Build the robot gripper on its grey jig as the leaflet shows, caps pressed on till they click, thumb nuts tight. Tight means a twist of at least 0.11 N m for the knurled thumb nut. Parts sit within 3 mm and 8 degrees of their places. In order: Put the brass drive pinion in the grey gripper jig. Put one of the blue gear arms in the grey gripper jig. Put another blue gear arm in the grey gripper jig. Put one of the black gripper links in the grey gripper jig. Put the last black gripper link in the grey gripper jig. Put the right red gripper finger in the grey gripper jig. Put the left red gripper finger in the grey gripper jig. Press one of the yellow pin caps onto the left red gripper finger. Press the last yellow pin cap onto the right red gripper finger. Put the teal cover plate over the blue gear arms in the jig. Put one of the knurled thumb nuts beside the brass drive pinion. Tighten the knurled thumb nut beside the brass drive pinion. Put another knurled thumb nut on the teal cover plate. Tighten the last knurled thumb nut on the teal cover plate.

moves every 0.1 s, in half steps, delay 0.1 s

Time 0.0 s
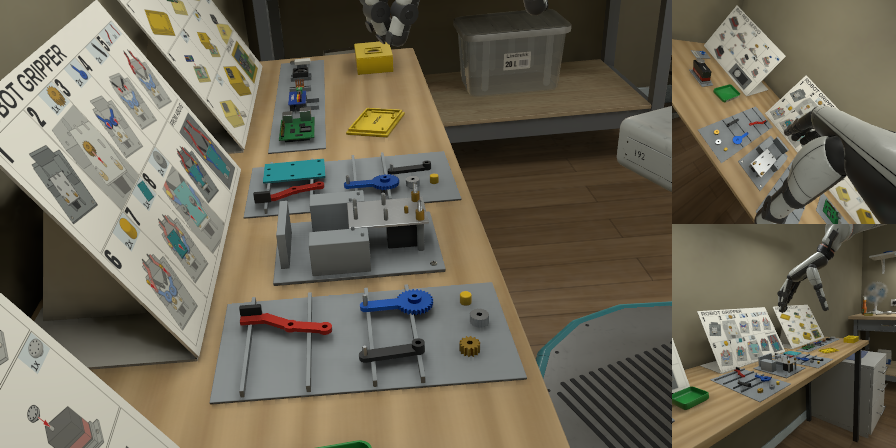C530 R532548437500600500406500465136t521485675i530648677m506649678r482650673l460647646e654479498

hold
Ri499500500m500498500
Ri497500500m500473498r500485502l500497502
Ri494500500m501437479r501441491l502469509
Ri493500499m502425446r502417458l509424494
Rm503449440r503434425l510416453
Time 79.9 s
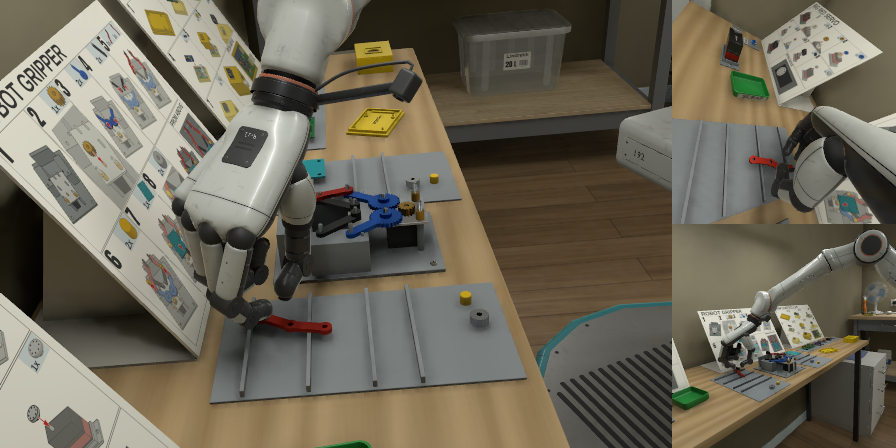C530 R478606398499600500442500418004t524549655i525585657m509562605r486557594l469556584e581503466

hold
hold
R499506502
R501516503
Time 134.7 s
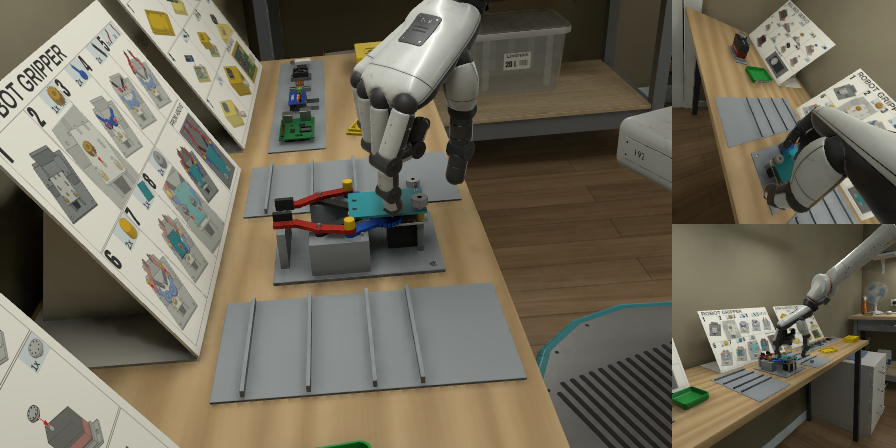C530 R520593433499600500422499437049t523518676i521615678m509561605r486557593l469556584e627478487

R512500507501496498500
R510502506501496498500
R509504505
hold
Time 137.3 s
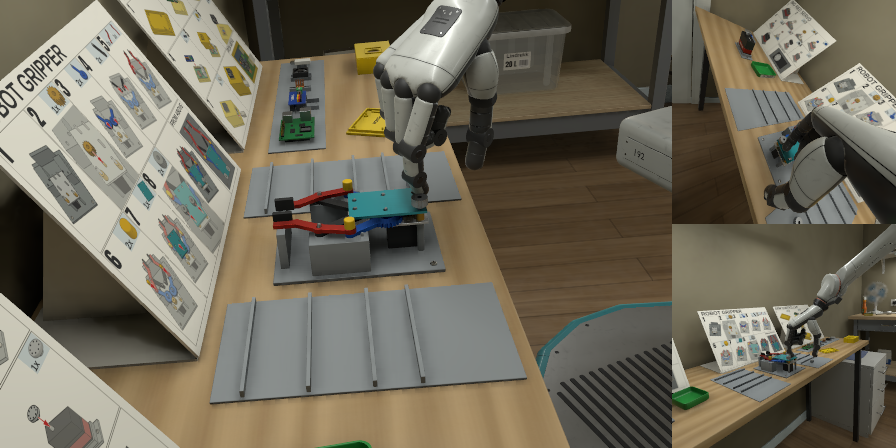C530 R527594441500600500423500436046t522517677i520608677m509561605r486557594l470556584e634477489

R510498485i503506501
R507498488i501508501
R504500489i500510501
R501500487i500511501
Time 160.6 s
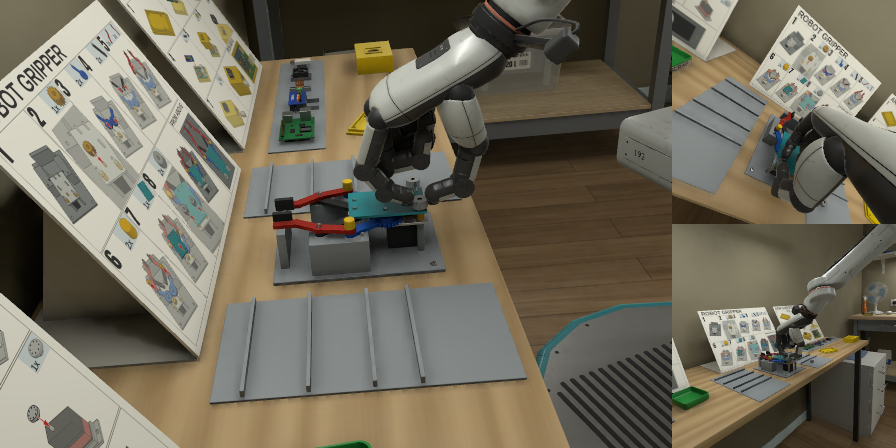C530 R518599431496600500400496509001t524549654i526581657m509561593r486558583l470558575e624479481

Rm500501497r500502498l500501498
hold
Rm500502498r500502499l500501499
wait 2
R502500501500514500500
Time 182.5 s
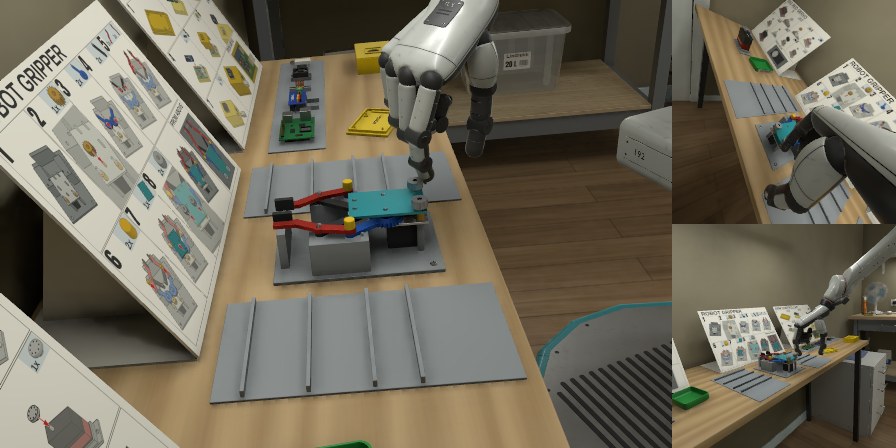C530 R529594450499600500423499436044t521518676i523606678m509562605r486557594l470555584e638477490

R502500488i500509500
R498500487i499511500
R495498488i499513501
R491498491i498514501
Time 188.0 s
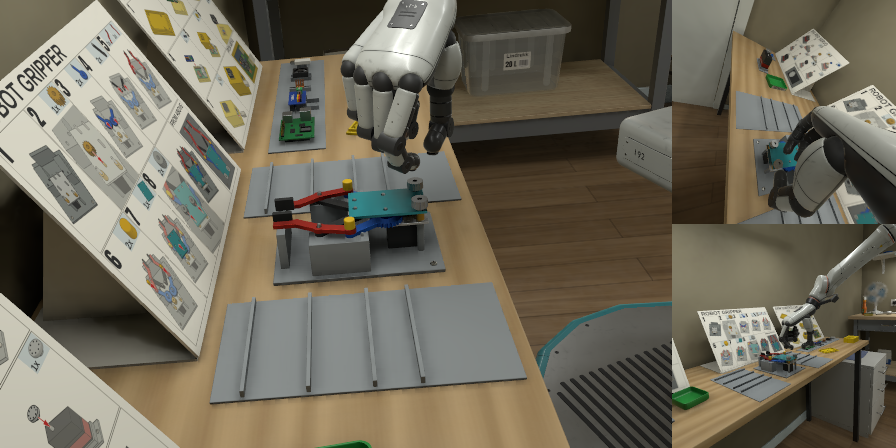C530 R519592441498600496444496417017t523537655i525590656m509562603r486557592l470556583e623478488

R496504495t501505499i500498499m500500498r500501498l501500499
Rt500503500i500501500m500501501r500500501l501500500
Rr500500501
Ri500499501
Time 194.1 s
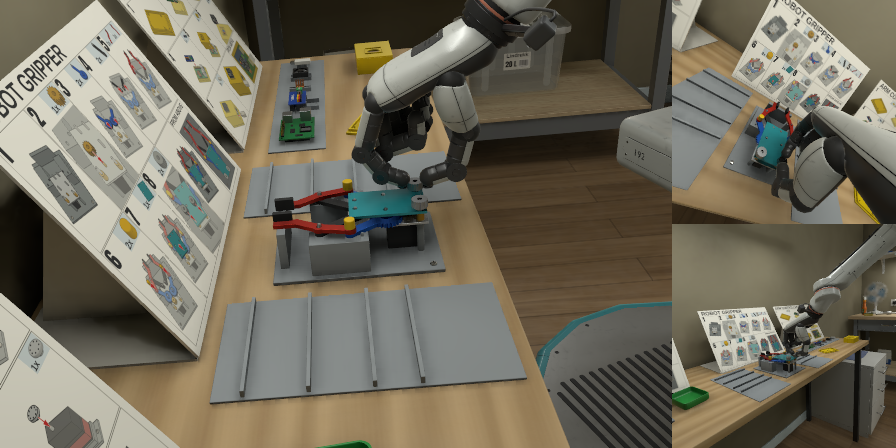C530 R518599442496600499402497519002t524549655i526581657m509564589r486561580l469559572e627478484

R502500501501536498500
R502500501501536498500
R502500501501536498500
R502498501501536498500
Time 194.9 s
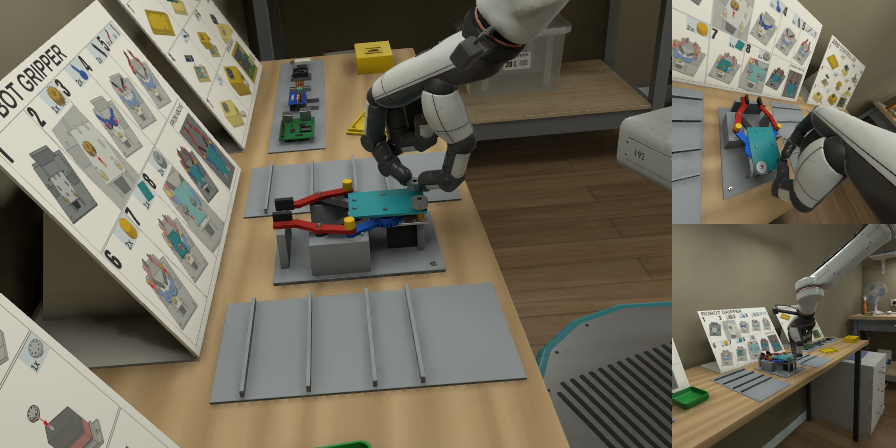C530 R518599442498600501428498569002t524549655i526581657m509564589r486561580l469559572e617481474

R502498501501534498500
R502500501500522500500
hold
hold
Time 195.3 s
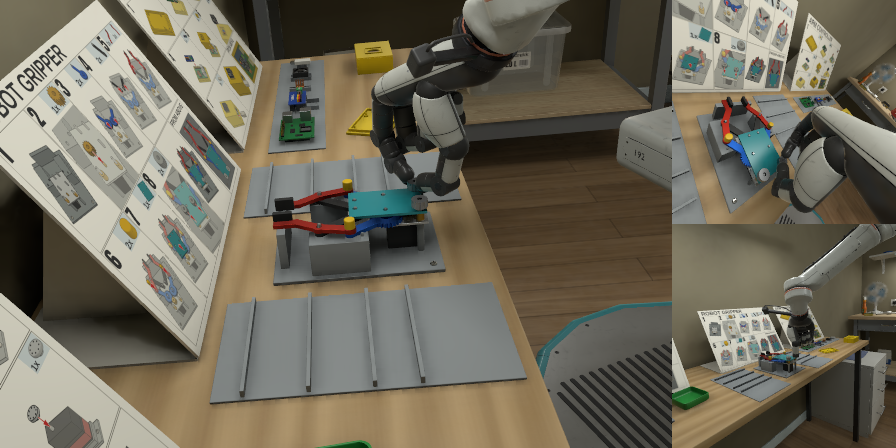C530 R519599442498600502446498584002t524549655i526581657m509564589r486561580l469559572e612483470

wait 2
Rt502510495i502491496
Rt499500500i500499500
Rt500499500i500501500
R501500503t500498500i500502500
Rt500498500i499502500
Rt500497500i499503500
Rt500494500i499507499m500498506r500497504l501497503
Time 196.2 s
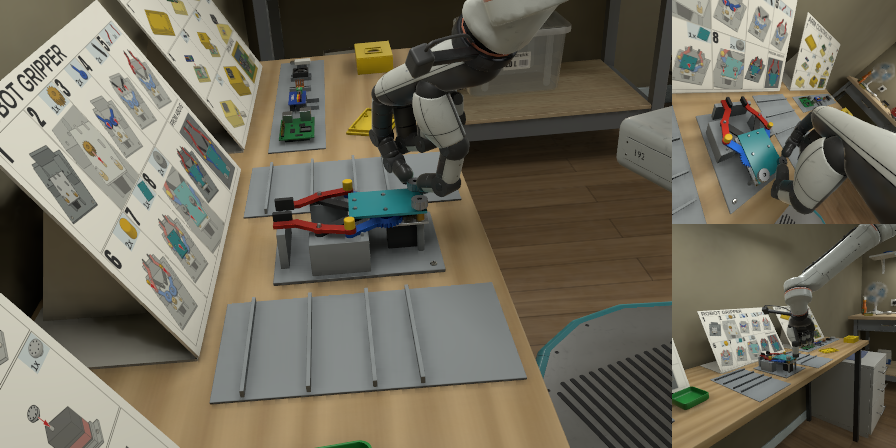C530 R519599442499600501446498584006t524547655i526583657m509564589r486561580l469559572e612484470

Rt501495500m500497510r500498504l501496505
Rt501499500i500503500m500498511r500497509l501498508
Rm500500508r500500506l500499505
Rt500502500m499500506r500499503
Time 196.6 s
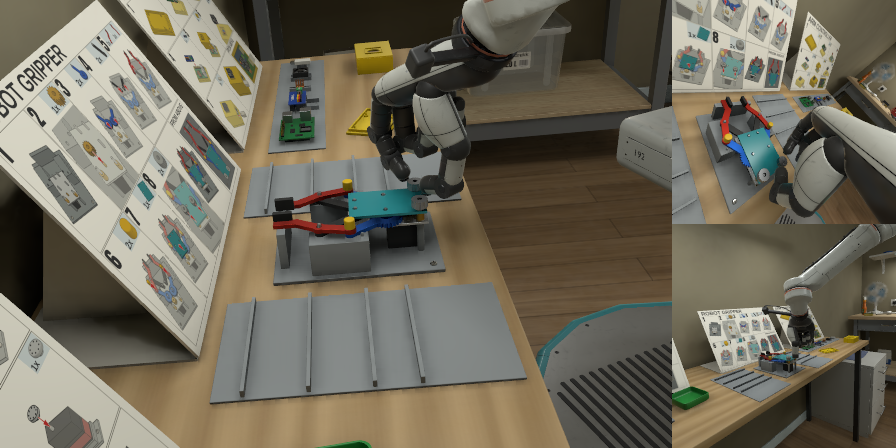C530 R519599442499600502446498584013t524542655i525590656m509561599r486558585l470556578e612484470

Rr500500503l501500502
Rm500500502l501500502
Rr500500503l501500503
Rr500500503l500500503
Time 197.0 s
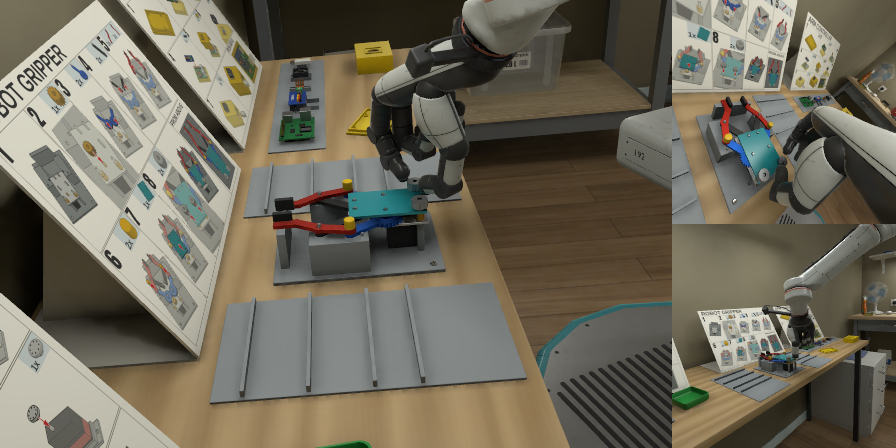C530 R519599442499600502446498584011t524543655i525590657m509561605r486558591l470556582e612484470

Rr500499502
hold
R501498503
R500498504
hold
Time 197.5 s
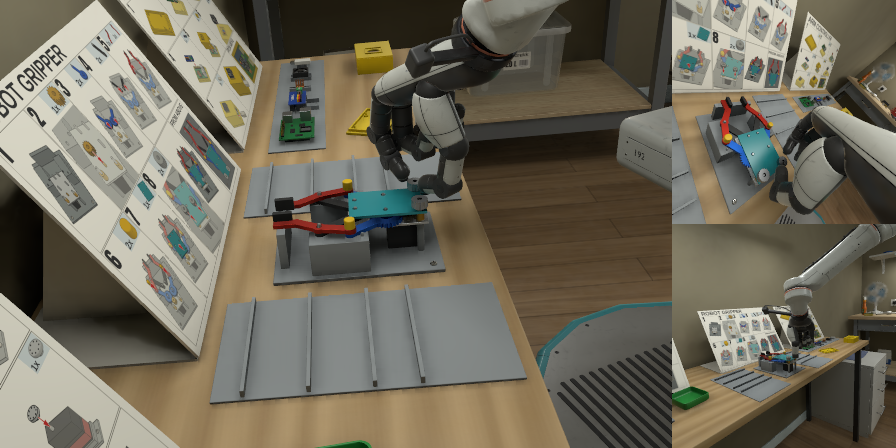C530 R519599442498600502446498584011t524543655i525590657m509561605r486557593l469555585e612484470

hold
hold
R502498501500486500500t500501499i500499499
R502496501500470500500t500504498i500496498m500500498r500500498l501500498
R501494503500454500500t500501500i500499500m500500501r499500500l501500500
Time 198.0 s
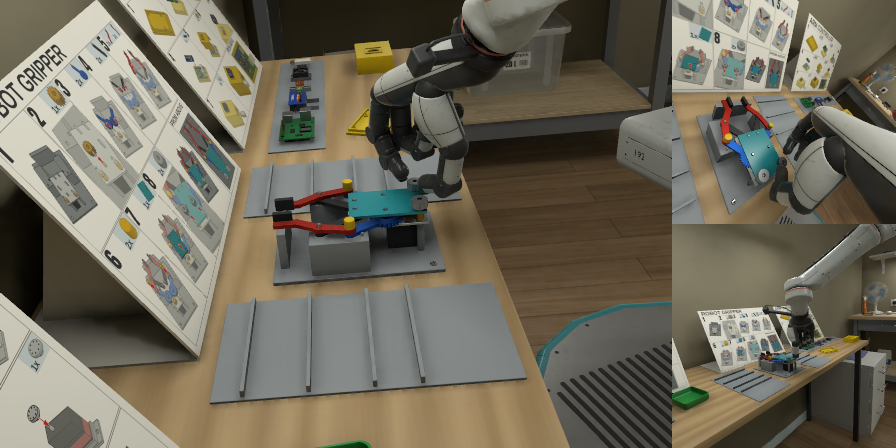C530 R518599442499600502442498582010t524544655i525589656m509561605r486557593l469555585e613483471

R501494503499442502500t500503499i500497499m500500498r500500498l501500498
R502496501499436502500t500499501i500501501m500501502r500500501l500500501
R502496501499436502500
R499494502497436501500
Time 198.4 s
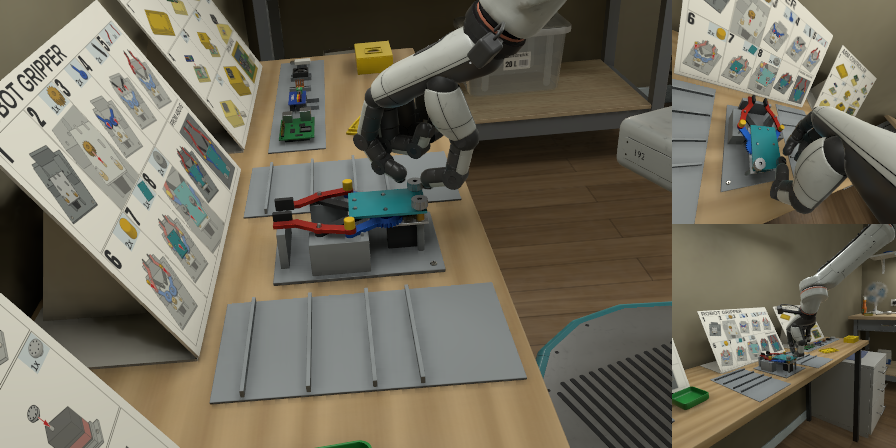C530 R518599442498600501414498552006t524546654i525587656m509561604r486557592l470555584e621480478

R499494502497436501500r500500501
R502496501496446503500
R502498501496454503500
R499496502497460501500
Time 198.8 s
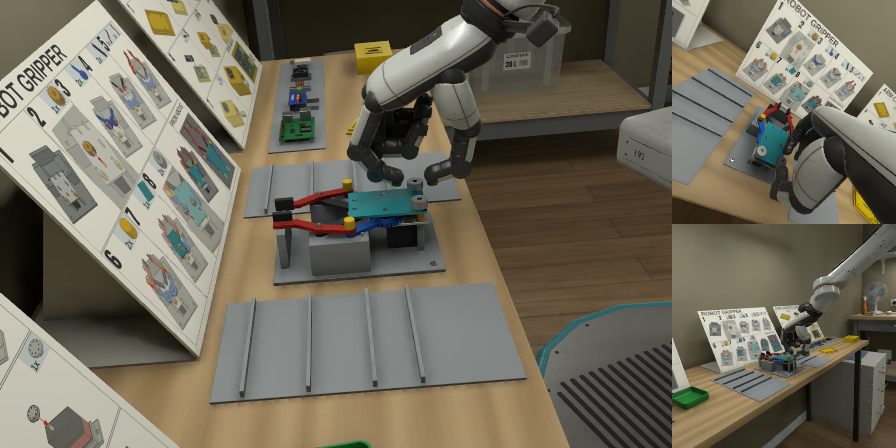C530 R518598442498600500400498508009t524545655i525589657m509562606r486557594l470555585e628478485

R499496502497468501500
R499496502499476502500
R499498502499482502500
R499498502497482501500
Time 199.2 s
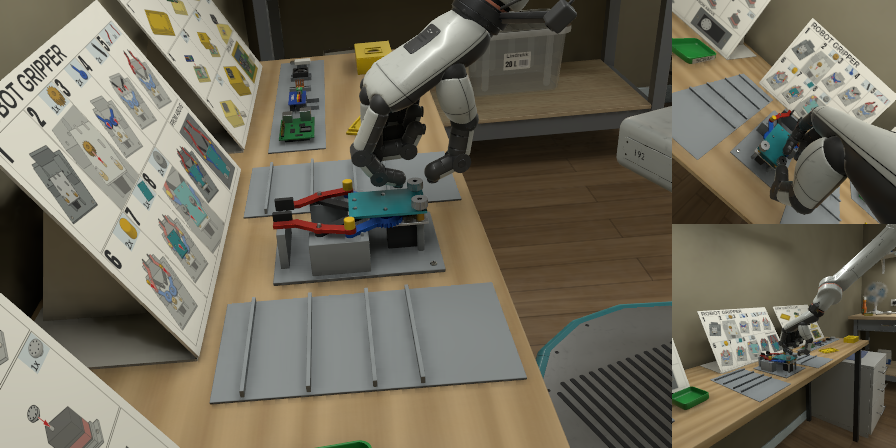C530 R518598442497600499402497482009t524545655i525589657m509562606r486557594l470555585e630477487

R500498500498482499500
R500498500500482500500
R500500500500482500500
R499500502497480501500
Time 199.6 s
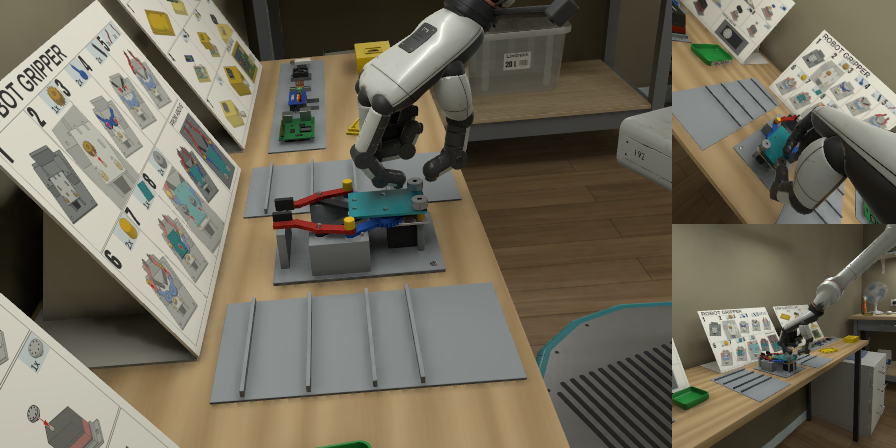C530 R518598442497600498405497469009t524545655i525589657m509562606r486557594l470555585e629477487

R499498502497480501500
R500498500500480500500
R500498500500480500500
R500500500498478499500
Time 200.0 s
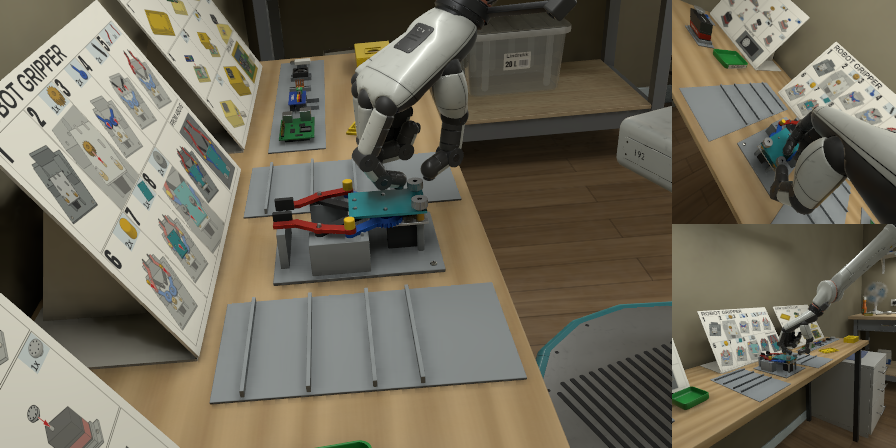C530 R517598442497600498411497455009t524545655i525589657m509562606r486557594l470555585e628478487

R500498500497478501500
R500498500497472501500
R500500500500462500500
R499500502500456500500
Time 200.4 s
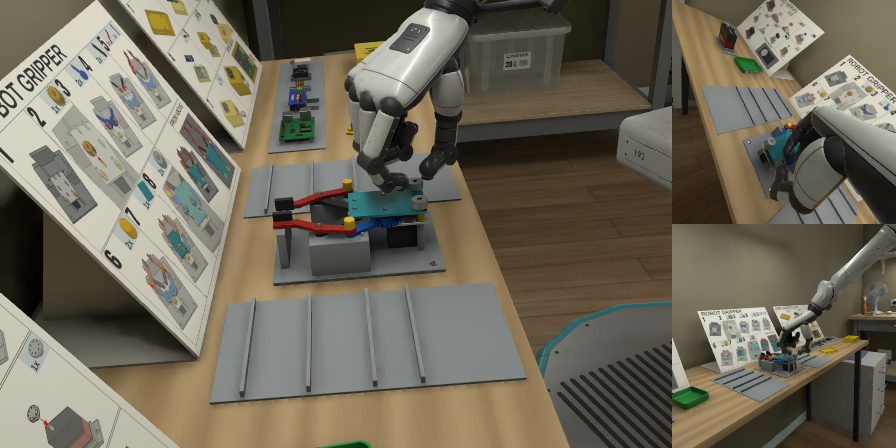C530 R517598441497600497421496439009t524545655i525589657m509562606r486557594l470555585e625478487

R499500502497458501500
R501502503498466499500
R501502503498480499500
hold
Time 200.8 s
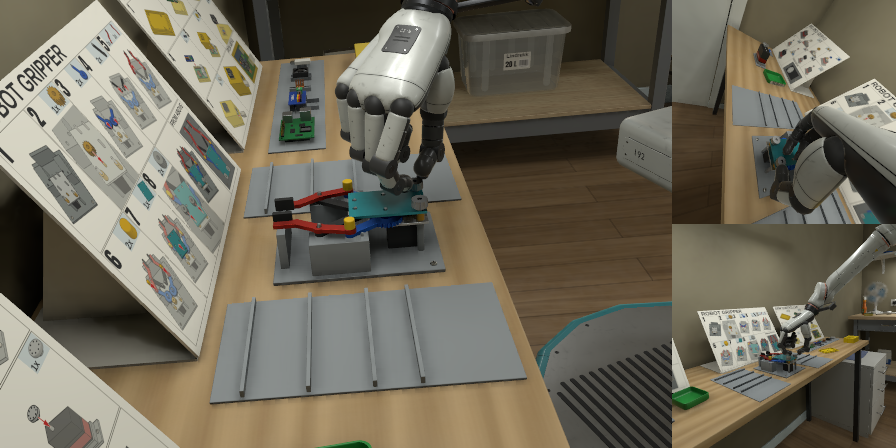C530 R517598441497600496443495418009t524545655i525589657m509562606r486557594l470555585e618479487

hold
hold
hold
R503502499
R503504499t500503500i500497500
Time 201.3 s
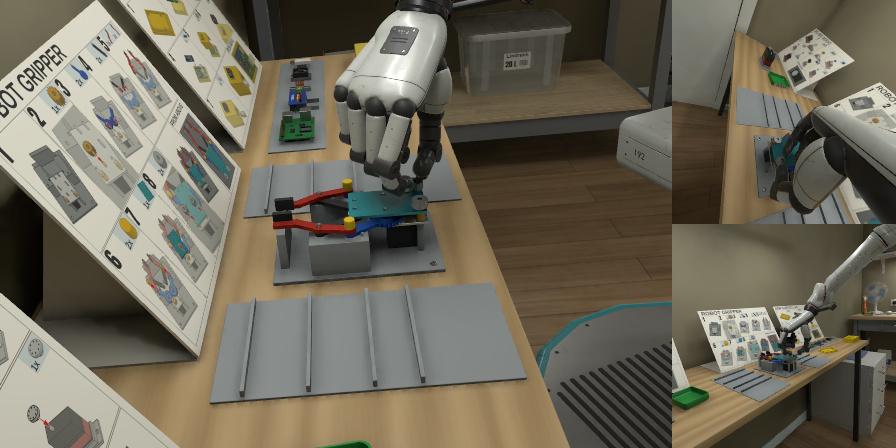C530 R517598441498600495445495417009t524545655i525589657m509562606r486557594l470555585e617480487

Rt500505500i500495500
Ri500495500
Rt500499500i501495500
Ri501495500
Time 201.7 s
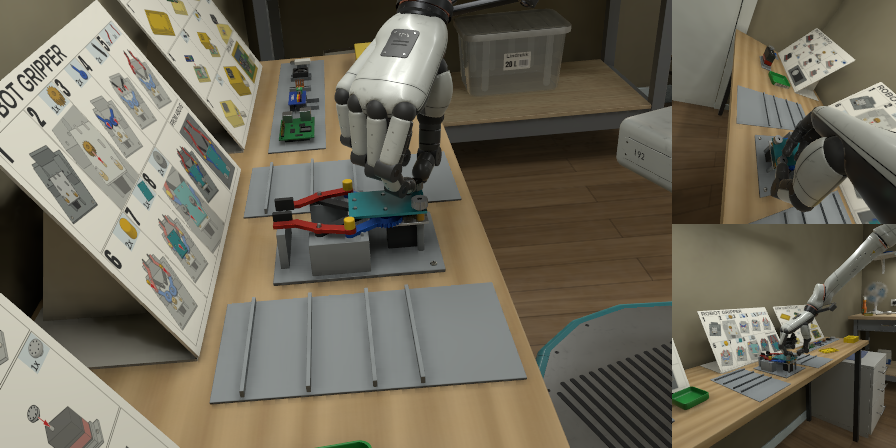C530 R517599441498600495445495417003t524549655i525585657m509562606r486557594l470555585e617480487

Rt501505497i501494497m500500498r500500498l501500498
Rt501513494i502489493m500499495r500500496l501500496
Rt502518492i503484490r500500496
Rt502516493i503486492m500500495r500500496l501501496
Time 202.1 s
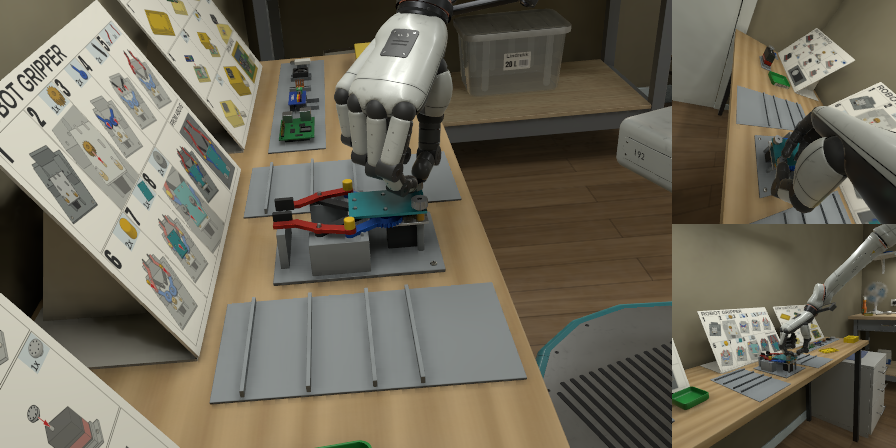C530 R517599441498600495445495417001t524549654i526582656m509562602r486557591l470556582e617480487

Rt501513495i502487494m500500495r500500496l501501496
Rt501508497i501491496m500500496r500501496
Rt501509496m500500496r500501496l500501497
R502500501t501511495i502489494m500500496r500501496l500501497
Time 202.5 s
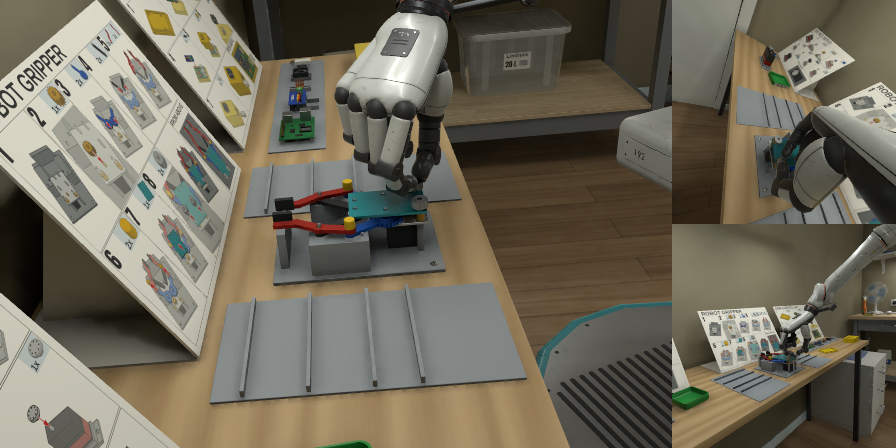C530 R517599441498600495445495417001t524550654i526582656m509562596r486557586l470557578e617480487

R502500501500502500500t502514494i503486493m500500496r499501496l500501497
R502500501500514500500t502516493i503485492m500501496r499501497l500501497
R502500501500530500500t502517492i503483491r499502498
R503500502500536500500m500502498r500502498l500501498
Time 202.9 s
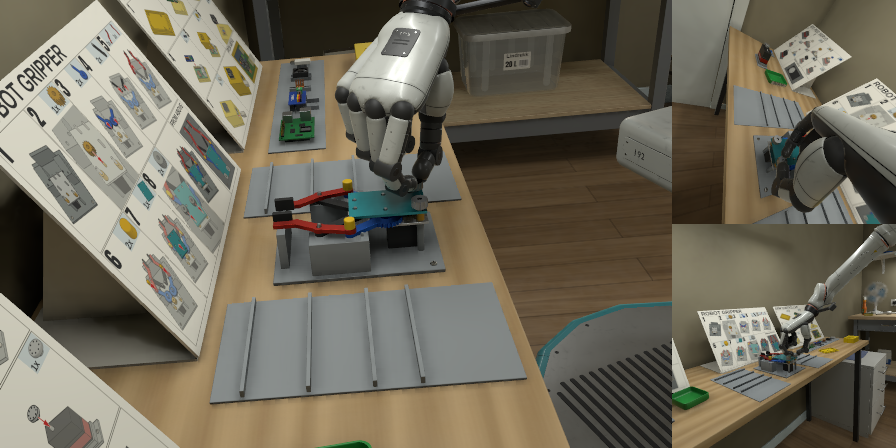C530 R517599441498600495439495421001t524550654i526582656m509562591r486558581l469558574e618479487

R503500502502536501500
R501500503502538501500m500501499r500502499
R503500504503538499500
R503500504501532498500
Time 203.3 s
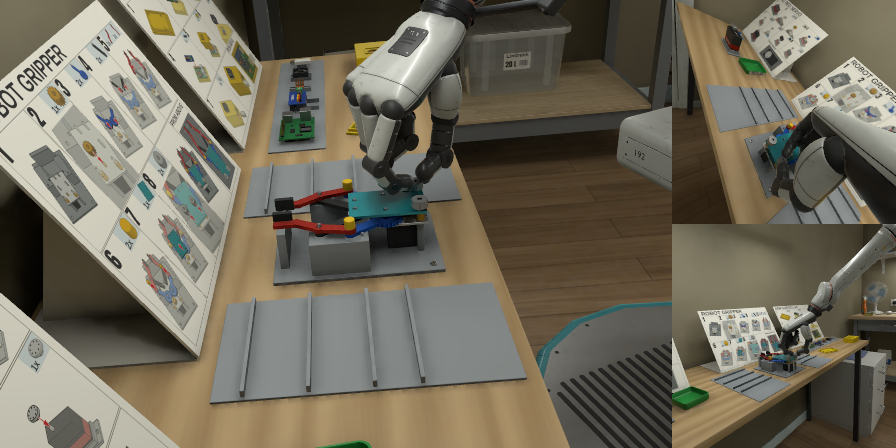C530 R517599442498600496419496442002t524550654i526582657m509564589r486560580l469559572e624478487

R502502501500526500500
R503502502502522501500
R503500504502520501500
R501502503502518501500
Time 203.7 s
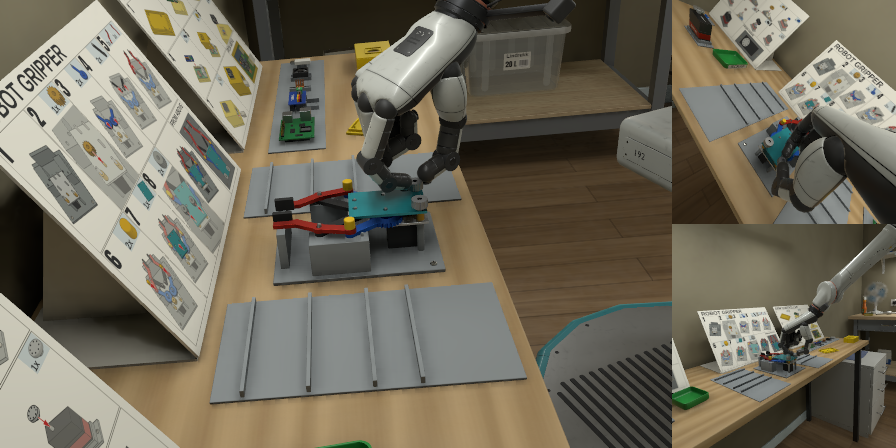C530 R517599442497600497409496459001t524550654i526582657m509564589r486561580l469559572e627478487

R501502503500518500500
R502500501500518500500
R502502501500518500500
R501502503500518500500
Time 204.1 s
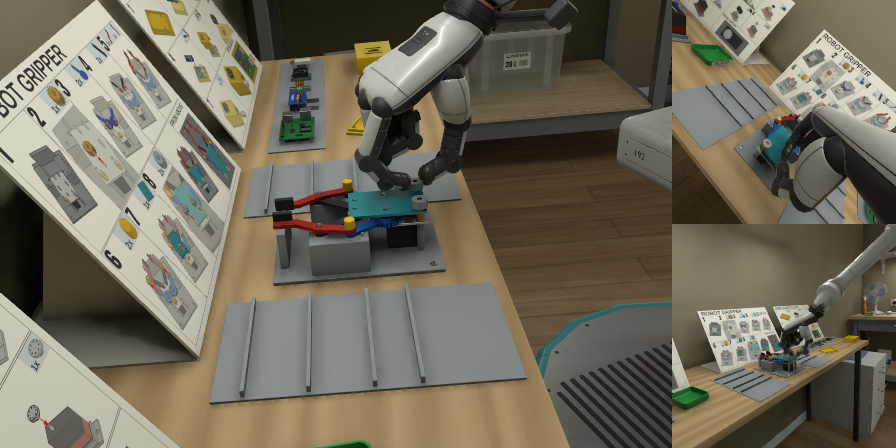C530 R518599442497600497404496472002t524550654i526582657m509564589r486561580l469559572e629478487

R501500503501520498500
R501500503503522499500
R503502502502526501500
R503502502500532500500
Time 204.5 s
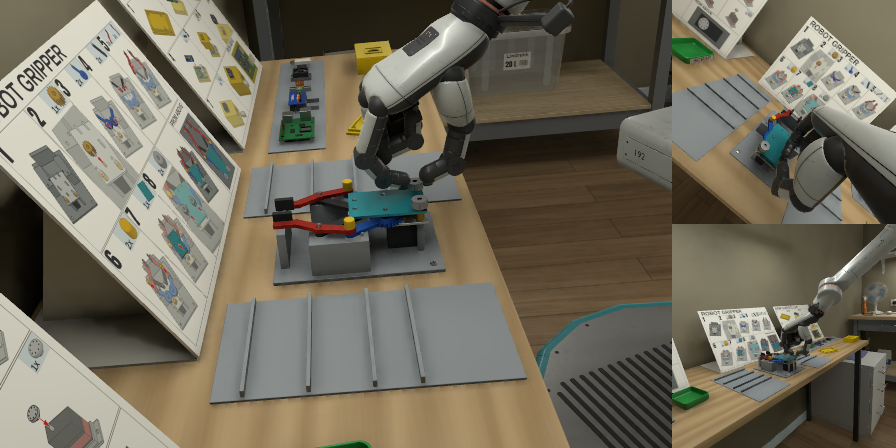C530 R518599442497600498401497487002t524550654i526582657m509564589r486561580l469559572e629478486

R501500503500536500500
R501500503503538499500
R501500503503538499500
R501500503500538500500
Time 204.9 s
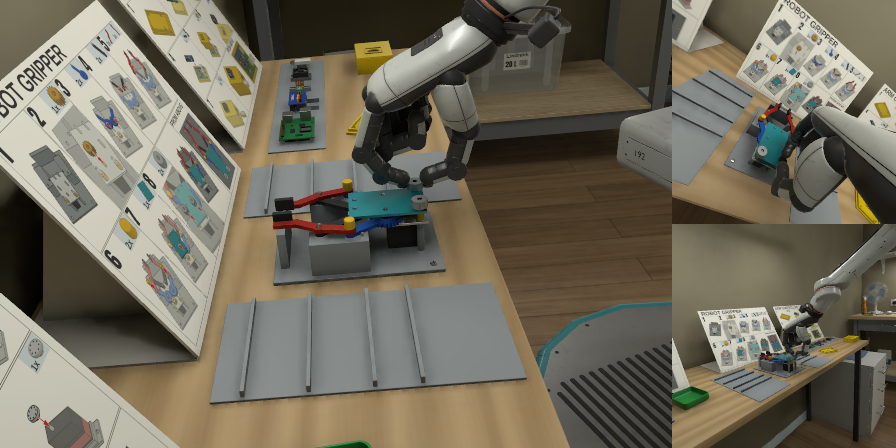C530 R518599442497600499401497515002t524550654i526581657m509564589r486561580l469559572e628478485

R503500504500536500500
R502500501501536498500
R502500501501536498500
R502500501501538498500
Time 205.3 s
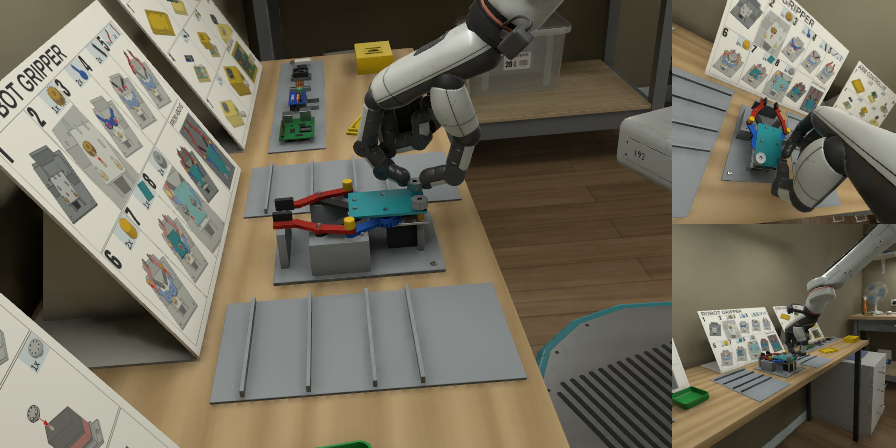C530 R518599442497600500409497542002t524550655i526581657m509564589r486561580l469559572e624479481

R501500503501538498500
R501500503501536498500
R502500501501536498500
R502502501501536498500t502518490i503484491
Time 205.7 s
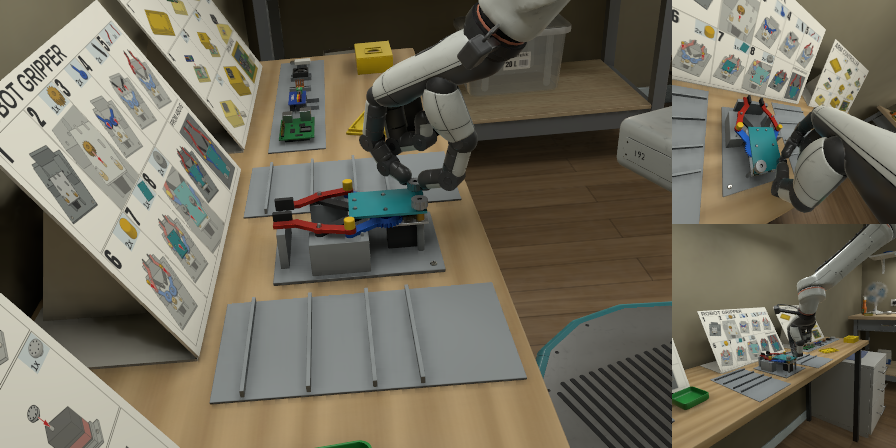C530 R518599442497600501425497566002t524549655i526581657m509564589r486561580l469559572e619480476

R503502502501538498500
R503500504499536497500
R501500503499522497500
R501500503500508500500
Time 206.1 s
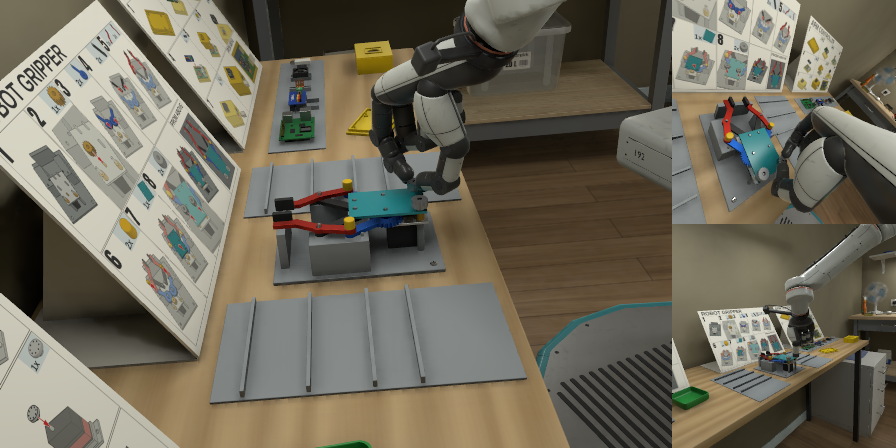C530 R519599442499600501445498583002t524549655i526581657m509564589r486561580l469559572e613483471

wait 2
Rt502515493i503487493
Rt501506498i501495498
Rt500499500i500501500
hold
Rt500498500i500502500
Rt500498500i499503500
